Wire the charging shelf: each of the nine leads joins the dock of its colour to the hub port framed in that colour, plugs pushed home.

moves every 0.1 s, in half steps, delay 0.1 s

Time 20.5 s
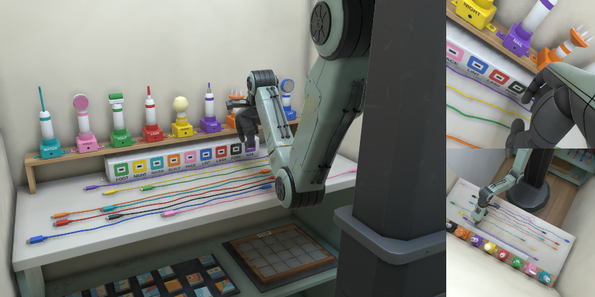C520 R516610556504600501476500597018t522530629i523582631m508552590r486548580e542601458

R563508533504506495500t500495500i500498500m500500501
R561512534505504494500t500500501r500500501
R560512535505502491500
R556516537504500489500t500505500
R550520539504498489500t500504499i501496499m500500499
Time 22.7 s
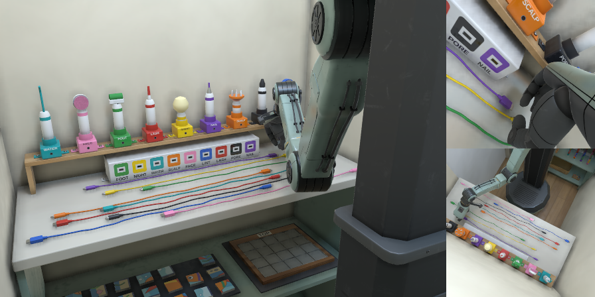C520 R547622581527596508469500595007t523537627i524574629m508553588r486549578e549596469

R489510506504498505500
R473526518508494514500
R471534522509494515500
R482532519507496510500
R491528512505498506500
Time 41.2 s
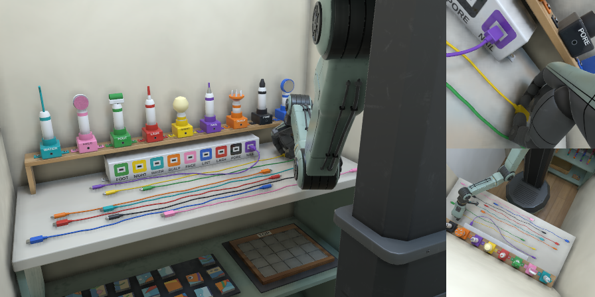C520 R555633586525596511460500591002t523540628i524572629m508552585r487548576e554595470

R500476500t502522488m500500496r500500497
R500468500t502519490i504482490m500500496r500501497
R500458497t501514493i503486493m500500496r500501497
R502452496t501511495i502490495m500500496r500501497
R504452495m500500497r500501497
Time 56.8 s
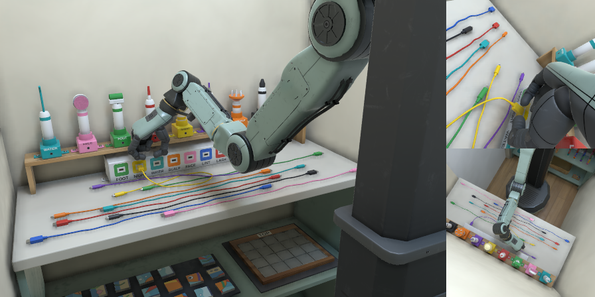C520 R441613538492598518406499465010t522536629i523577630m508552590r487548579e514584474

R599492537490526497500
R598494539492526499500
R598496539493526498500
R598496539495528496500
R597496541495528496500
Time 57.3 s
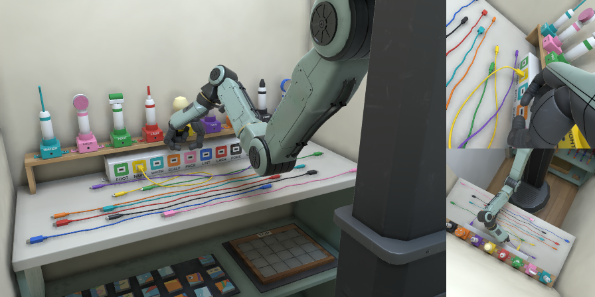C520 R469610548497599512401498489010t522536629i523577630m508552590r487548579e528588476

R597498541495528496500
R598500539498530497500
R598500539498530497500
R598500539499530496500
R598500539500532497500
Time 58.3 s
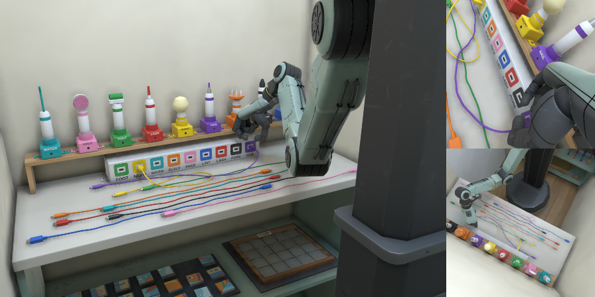C520 R524611570506600508412502547010t522536629i523577630m508552590r487548579e550590478

R598510533505532494500
R598512533505530494500
R597512534505530494500
R597512531507530492500
R596514530508530494500
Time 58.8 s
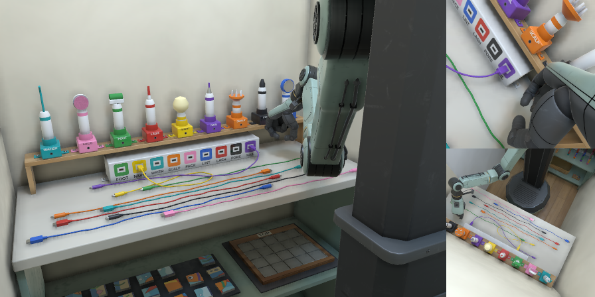C520 R552614579513599509430503572010t522536629i523577630m508552590r487548579e559590478

R598514529510530493500
R595514528508528491500
R581512524507524492500
R569510520507520492500
R552506515507514492500
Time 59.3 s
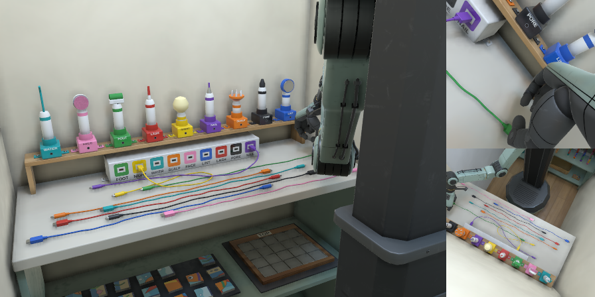C520 R578618586521597510451501587010t522536629i523577630m508552590r487548579e566590477

R536504510505510494500
R518502504
hold
hold
hold
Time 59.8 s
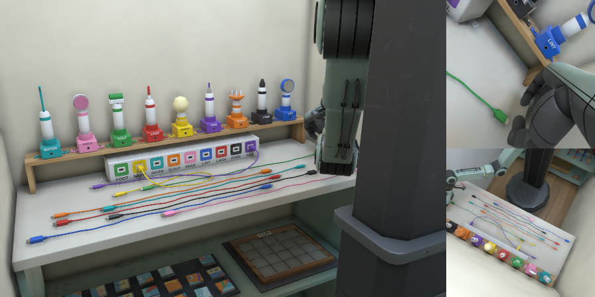C520 R585619588525596512457500590010t522536629i523577630m508552590r487548579e567589477

hold
R496522498500502500500
R492544496
R492550496
R496544498
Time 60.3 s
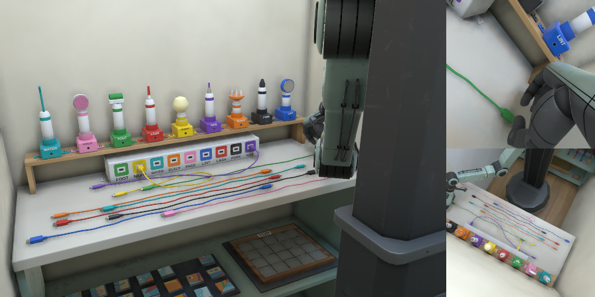C520 R584624588525596511458500591010t522536629i523577630m508552590r487548579e567591476

R499532498
R500522500
R500514500
R500510500
R500510500
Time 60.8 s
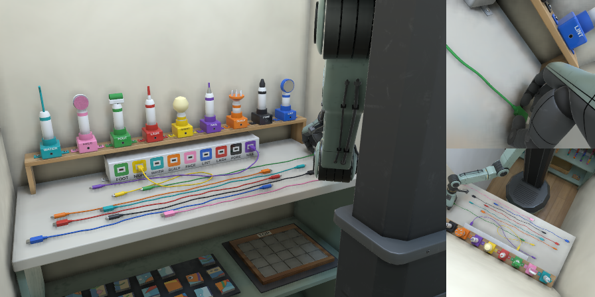C520 R584632588525596511458500591010t522536629i523577630m508552590r487548579e566592474

R499510498
R499510498
hold
Rt500499500
R499508498500500500500t500504498i500496499m500500498r500501499
Rt501513495i502488496m500500496r500500497
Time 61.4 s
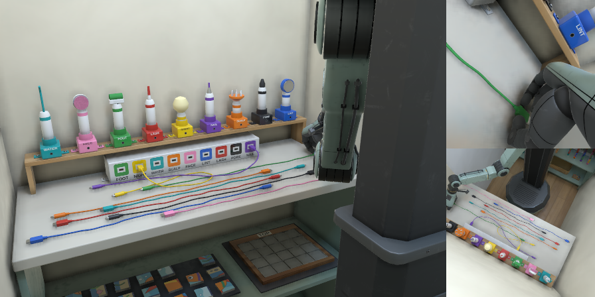C520 R584633588525596512458500591010t522536628i524577629m508552590r487548579e566592474

Rt503521490i504480490r500500496
Rt503521490i504481490m500500496
R500504497t503522489i504480490m500500496r500500497
R500498497m500500496r500500497
R502490499t503523487i505478488m500500496r500500497
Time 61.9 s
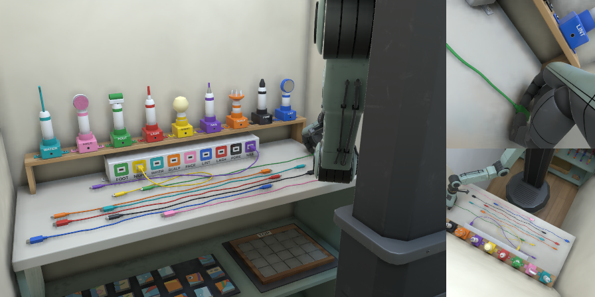C520 R583633588525596513458499591002t522541628i524573629m508552584r487548575e566592473

R500480500t503522487m500500496r500501497
R500472500t502518490i504482490m500500496r500501497
R500462497t502514492i503486492m500500497r500501497
R502454496t501511495i502490495m500500497r500501497
R502452496m500501498r500501497
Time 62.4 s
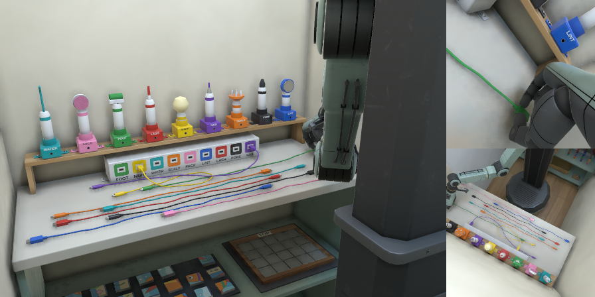C520 R584627587525596512458500591002t523541628i524572630m508552578r487549570e566592474

R502458496r500501498
R502474496
Rm500501500r500502500
hold
hold
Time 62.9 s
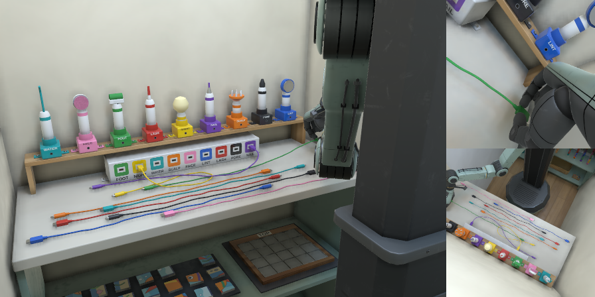C520 R584618586525596512458500591003t523541629i524572630m508554576r487552567e567591475

R483494498497496502500
R465486494494492502500
R447478490492486503500
R432474487491482504500
R421468485491478504500t501512494i502488494
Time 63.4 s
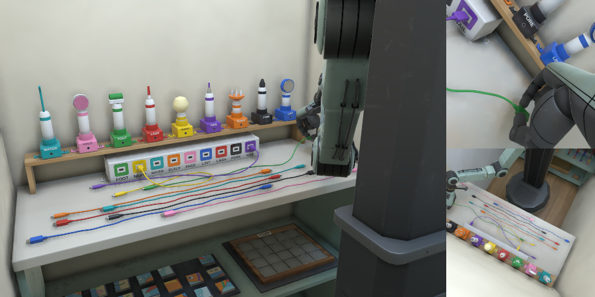C520 R577616585523597510452502588003t522541629i524572630m508554576r487552567e565590477

R414466483489474506500t502514492i503486492
R411466480488474504500t502517491i503484491
R410468478490472503500t503519489i504482489
R411470475490472503500t503522487i505479487
R409472474490472503500t503524486i505477486
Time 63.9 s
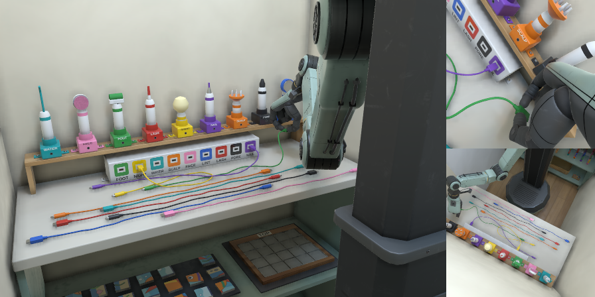C520 R553607580518598506432508573003t522541628i524572630m508554576r487552567e559587482

R411474473491472502500
R410478471492472503500
R408482469492470503500
R407486468493470500500
R409490467493472500500
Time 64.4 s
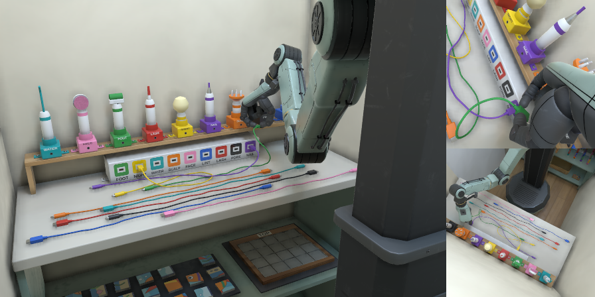C520 R528600571515599503415511551003t522541629i524572630m508554576r487552567e550584485

R410492465496472501500t503522486i504479486
R411494463496472501500t503523486
R411498463496472501500t503519489i503482488m500500499r500500499
R411500463497472500500t503514492i502485491
R410502461498472501500t502512494i500487493
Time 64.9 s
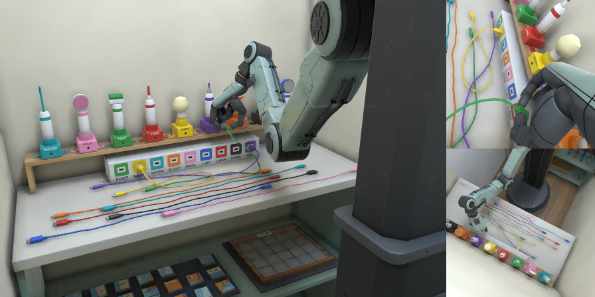C520 R502598561515599503404514526002t522542628i526572631m508554575r487552567e538583486

R411504460498472501500t502510495i499489494
R413506459498474501500
R412506457500474500500i502490494m500500501r500500501
R412508457501474502500
R414510457502476503500t502512494i502488493
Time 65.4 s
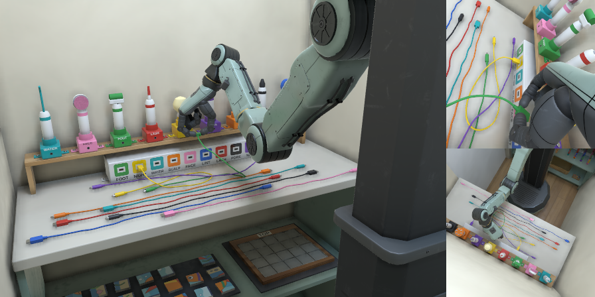C520 R475600549514599507401515497003t523541628i525572630m508554575r487552567e526582483

R414512457502476503500
R416516456504476505500i502489494
R418520455504478505500
R419524454506480505500t502514493i502486492
R421528452508480507500t502517491i502484490
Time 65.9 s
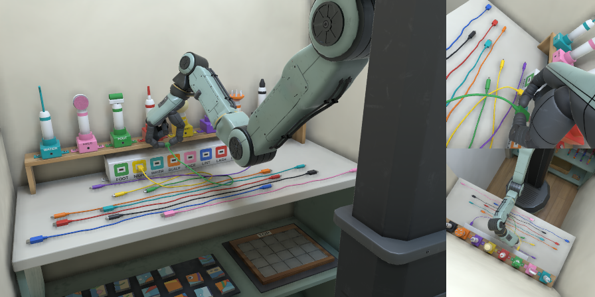C520 R453604538510599512404513477003t523541628i525572630m508554576r487552567e515582478

R423534453507482510500t503519490i504482489
R428542455507484512500t503522488i504480488
R433548458508486514500t503524486i505478486
R438550462511490514500
R443546475511492514500
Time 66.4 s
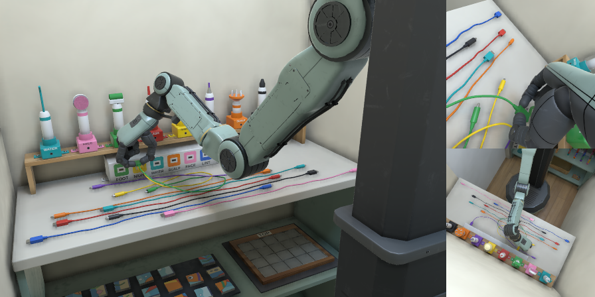C520 R430616525498598521408506461003t523541629i524572630m508554576r487552567e509585469

R453538491508494514500
R469522512
R483508523
R493500518501500502500
R499500506t503522487i505479487
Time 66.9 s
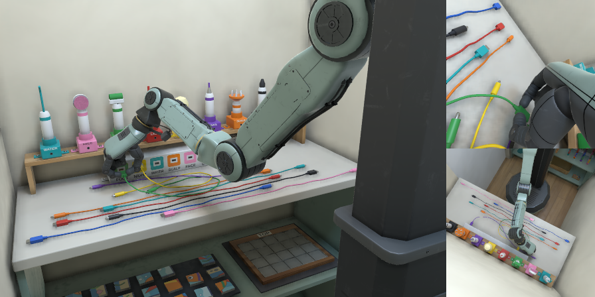C520 R420623525490596526409502458003t523541629i524572630m508554576r487552567e507586466

Rt502519490i504483489m500500499r500500499
Rt502514493i503486492m500501497r499501498
Rt501510495i502490494m500501498
Rm501500500r499500500
Rr500499501
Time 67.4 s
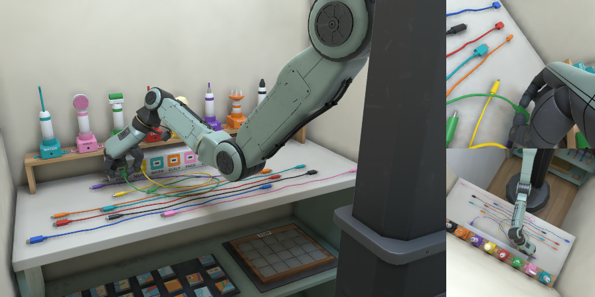C520 R420623526490596526409502458004t523541629i524572630m508555573r486553566e507586467

hold
hold
hold
Rm499500501
R498500507498498497500
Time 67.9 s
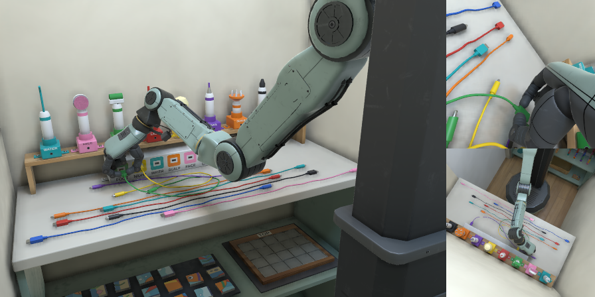C520 R420623526490596526409502458003t523540628i524572630m509554574r486552567e507586467

R496500511495496494500
R494498512495494494500t501512494i502488494
R494498512495494494500t501511495i502490494
R497498510
R498498507499500498500
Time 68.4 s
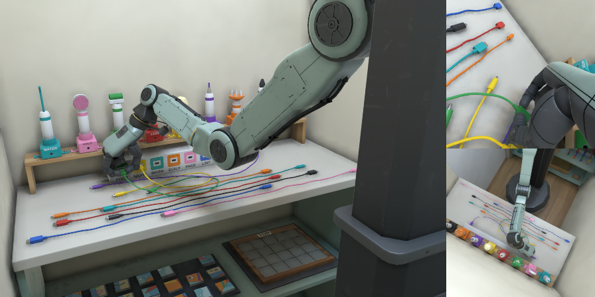C520 R419623528494597522411505454003t523541628i524572630m508554575r486552567e504580471

R498500504
R497498502
R500500503
R502500506
Ri502488495
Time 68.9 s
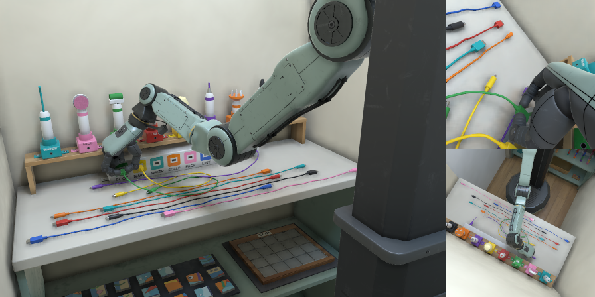C520 R418623530495598521411505454003t523541628i524572630m508554575r486552567e503578473

R496500505t501513494i503487494
R496500505t501515493i503485492
R496500505t501518491i503483490
Rt501521489i503481488
Rt502523487i503479486
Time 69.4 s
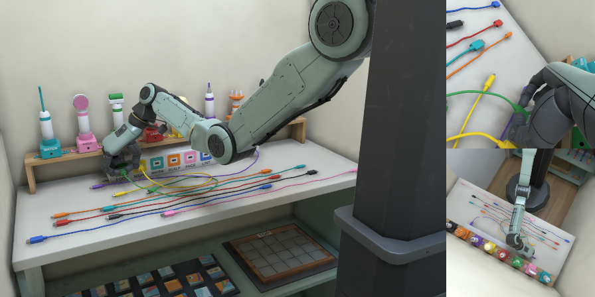C520 R418622530494597522411505454003t524540629i526571630m508554575r486552567e502578473

Rt502525486i502477485
Ri504477485
Rt502526485
hold
hold
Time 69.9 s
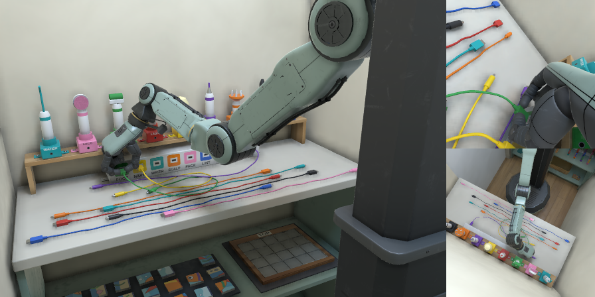C520 R418622530494597522411505454003t524540629i524571630m508554575r486552567e502578473

hold
hold
hold
hold
R501502504
R501504504
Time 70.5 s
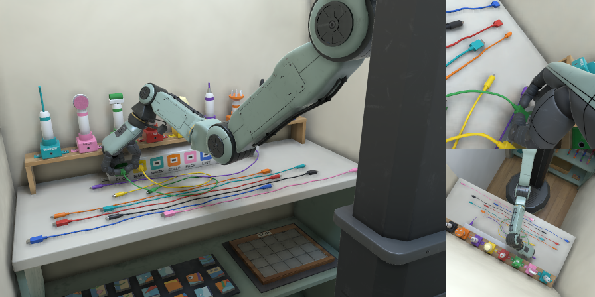C520 R418622530494597522411505454003t524540629i524571630m508554575r486552567e502578473

R498504504502500493500
R496504505506500488500
hold
R498502507498500501500
R502502509493500513500
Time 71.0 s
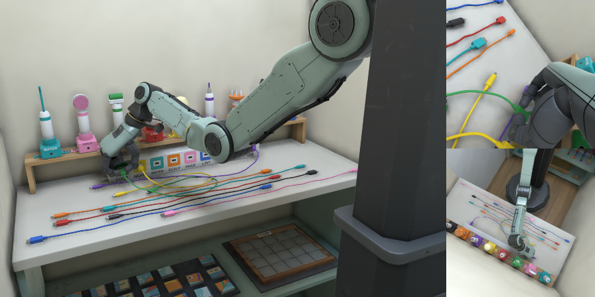C520 R418623530499597524412511454003t524540629i524571630m508554575r486552567e500576473

R506502511490502523500
R504500512
R500500510498500501500
R497500510502500493500
R496502508505502491500
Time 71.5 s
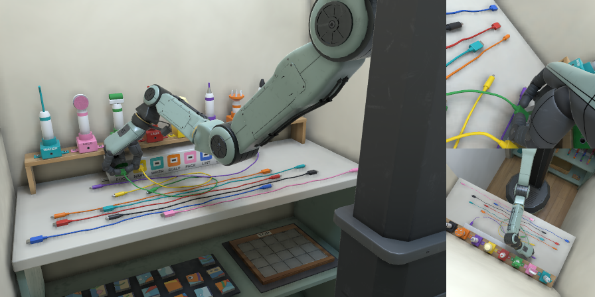C520 R418623530490598519411500454003t523541629i524571630m508554575r486552567e504578474

R496502508
hold
hold
R497500510502496499500
R495500514503492498500
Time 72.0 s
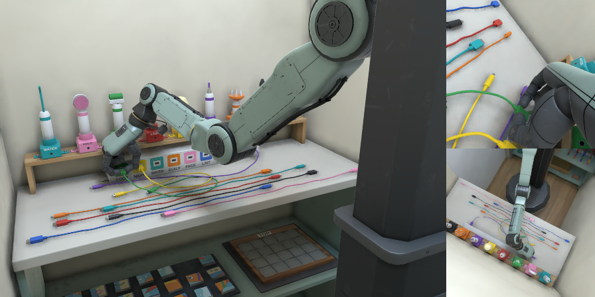C520 R418623530494597522411504454003t524541629i524571630m508554575r486552567e502578473

R495500516503492498500
R496500518502494499500
R493500518
R492502516
R494502515
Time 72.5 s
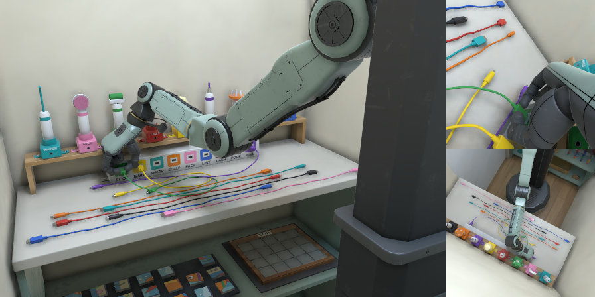C520 R417622532494597523414507449003t526541629i524571630m508554575r486552567e500574475

R495502516
hold
R495502516500502500500
hold
hold
R497500510t499513493i502488494
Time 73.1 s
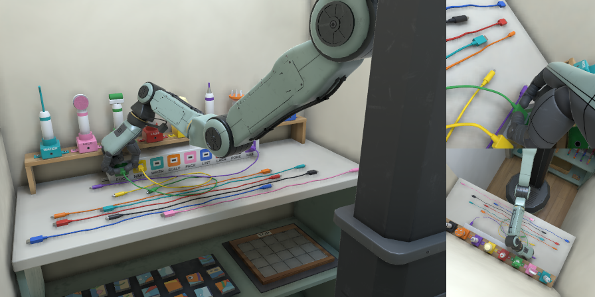C520 R417623532493597523415506448003t526541629i524571630m507554575r486552567e500574476

R501500504t501500500i500499500
R500500503t500499500i500501500
hold
R501502504t500499500i500501500
Rt500498500
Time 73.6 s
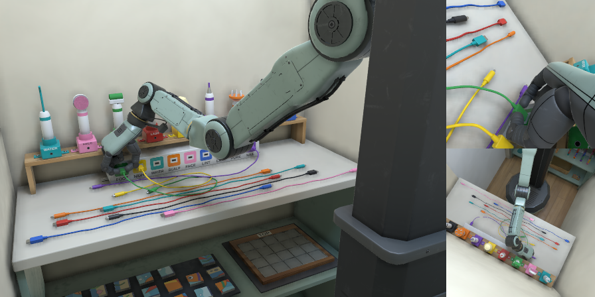C520 R417622532493597524414507449005t527540629i524573631m508554575r486552567e501575475

Rt499495500i499504500r500500501
Rt497495499i499505499m500501505r500498506
Rt497498500m500499508
R500500503t497500500i500501500m500498513r500499506
R500498497m500499509r501499506
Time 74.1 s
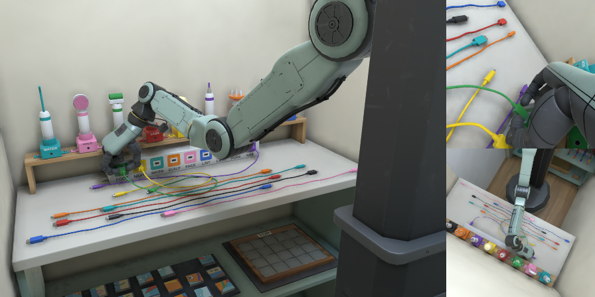C520 R417622532493597524414507449012t524535629i523578630m508554579r486550572e501575475

R502494493m501500509r501499506
R503494490m500501508
R504496492m500500502
Rm500500498r500500501
hold
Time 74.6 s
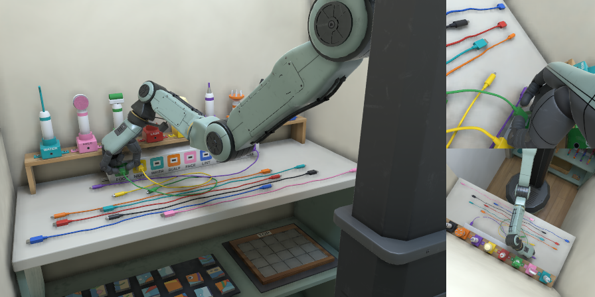C520 R418621531494597523414507449011t523535629i523578631m508553593r487549579e501577474

hold
R502484496
R508468491
R528460494499506498500
R551462501499514496500
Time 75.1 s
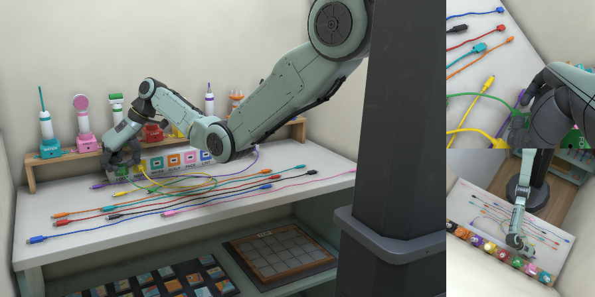C520 R419618530494597523414507449010t523535629i523577631m508553590r487549579e502577474

R574476511498524494500
R587488519497530492500
R595498523497534492500
R597504524500536493500
R595506523500538493500
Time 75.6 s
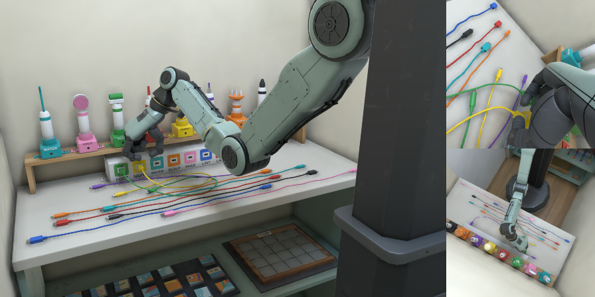C520 R437612532502597522406510467010t523535629i523577631m508553590r487549579e512585471

R595508523500540493500
R597510524499542496500
R595510523500542497500
R595510523503542498500
R597510521503542498500
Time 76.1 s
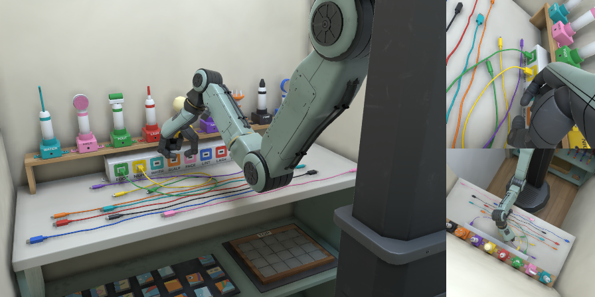C520 R466614539515597518401513508010t523535629i523577631m508553590r487549579e525594465

R596510520504544499500
R596510520504544499500
R597510519504544499500
R597508519506544501500
R598508516508544501500
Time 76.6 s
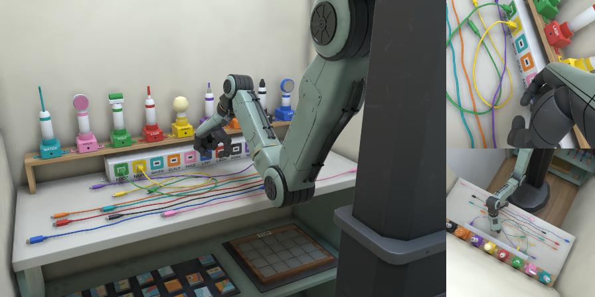C520 R494616545521597514413512548010t523535629i523577631m508553590r487549579e536601458

R598508516508544501500
R595508515508544501500
R591508513508542501500
R580506509508536501500
R566504507507528500500
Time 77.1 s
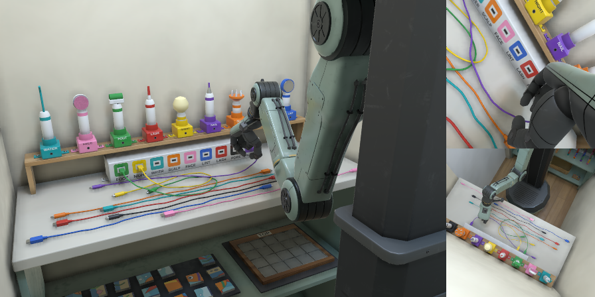C520 R520618549523597512440505580010t523535629i523577631m508553590r487549579e545605449

R549502505507520500500
R535502503504516499500
R518502501
R506500501502502499500
hold
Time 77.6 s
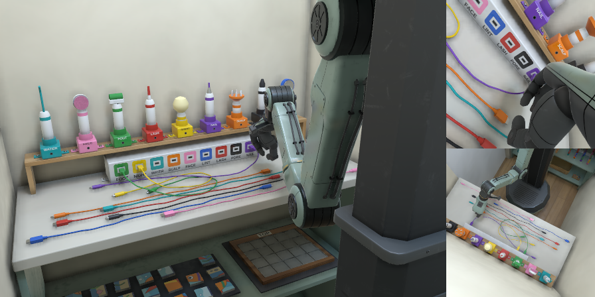C520 R533619550525596512456500590010t523535629i523577631m508553590r487549579e548606445

hold
R493522498
R489542496500502500500
R492546496
R496540498500502500500
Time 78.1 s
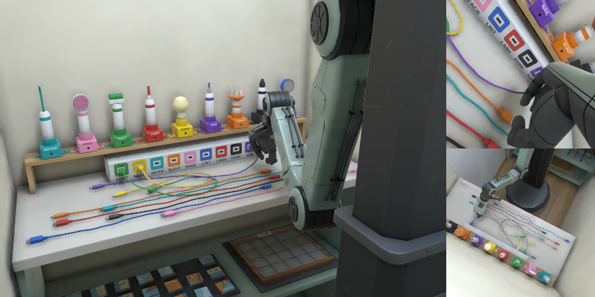C520 R532622549525596512456500590010t523535629i523577631m508553590r487549579e548607442

R498528501
R500516500
R500510500
R500508500
R496504505
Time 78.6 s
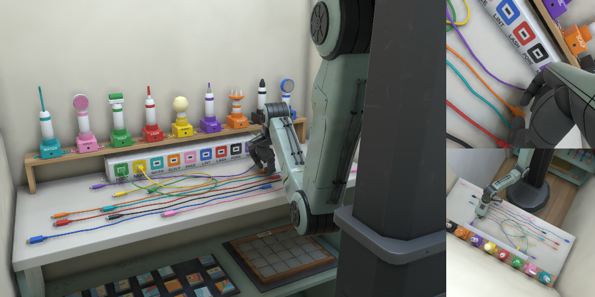C520 R532631549525596511458500591010t523535629i523577631m508553590r487549579e548608439

R494500512
R493498513
R494500512
R498506504
R500510497
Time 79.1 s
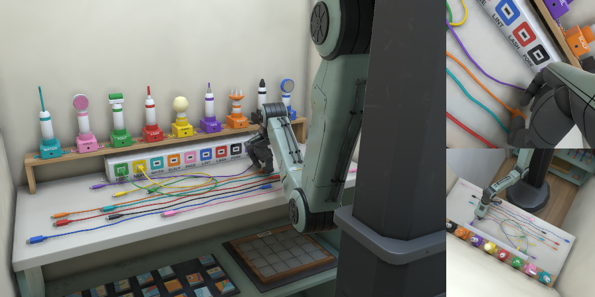C520 R530631552525596511458500591010t523535629i523577631m508553590r487549579e547607442

R502512496
R502512499
hold
hold
Rt500503500i500497501
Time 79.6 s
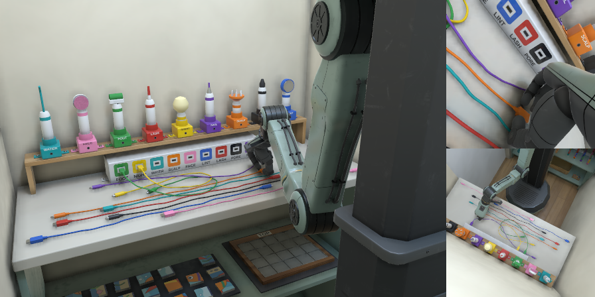C520 R530633552525596512458500591010t523536629i524577630m508553590r487549579e548607440

Rt499504500i500496501
Rt500504500
Ri500496501
Ri500496501
Rt500497500i500500501
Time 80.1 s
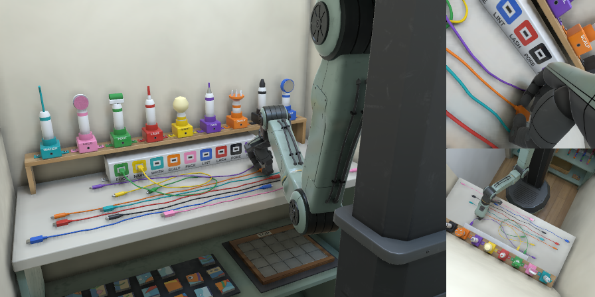C520 R530633552525596512458499591004t522539629i524573630m508553590r487549579e548607441

Rt501508496i502491497m500500498r500500499
Rt502518490i503483491m500499496r500500496
Rt503525486i504478487
Ri505478487m500500496r500500496
R502504499m500500496r500500497
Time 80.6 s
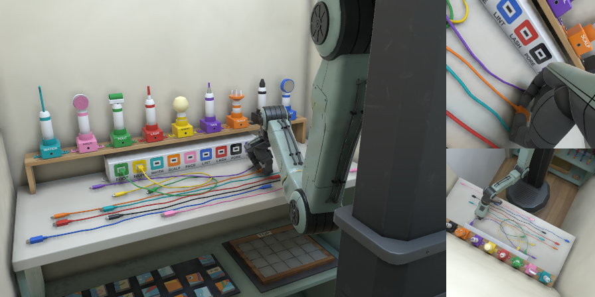C520 R530633552525596512458500591002t522540628i524572629m508552586r487549576e548607440

R500496497i504477487m500500496r500500497
R502486499t503524486i505477486m500500496r500500497
R500478500t503523487i504477486m500500496r500501497
R500468500t503520490i503481489m500500496r500501497
R500458497t502516493i502484492m500500496r500501497
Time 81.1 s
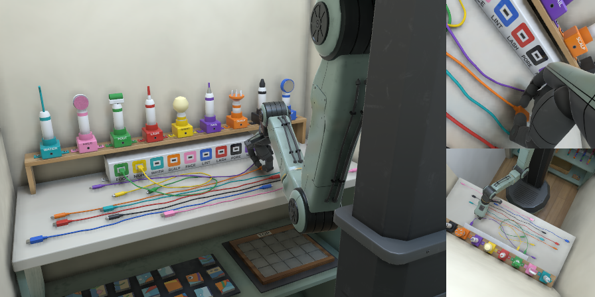C520 R530629551525596512458500591002t522541628i525571631m508552580r487549571e547607441

R502452496t501512495i501487494m500500497r500501497
R504454495m500501498
R502466496m500502499r499501498
R500484497
hold
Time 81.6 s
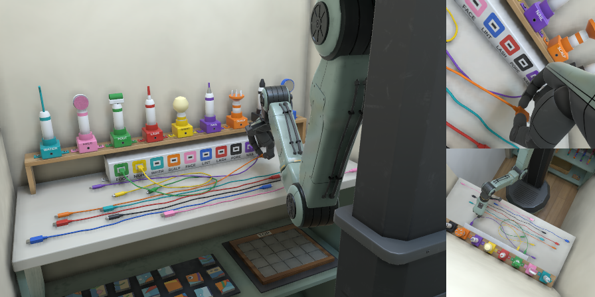C520 R531618550525596512458500591003t522540629i525571631m508554576r486551567e547606445

hold
R489496499500492500500
R475488497498482501500
R460482493500474503500
R448478492499466506500
